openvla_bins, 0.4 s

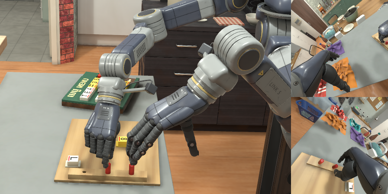R -95 156 1225, -5 91 41, -20 39 -90, 14, tips 15 27 124, 15 68 126, 6 44 74, -10 40 66, -22 39 59. L 34 102 910, -5 91 42, 99 -1 15, 96, tips 15 12 123, 21 -106 124, 4 -106 125, -13 -107 122, -28 -104 102. Base. Camera 716, 5 -91 -41

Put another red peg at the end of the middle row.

127 138 132 127 128 128 23 128 130 128 128 125 128 128 128 128 128 128 128 128 128 128 128 128 128 128 128 128 255 128 128 128 128 128 128 128 128 128 128 128 128 128 128 128 128 128 128
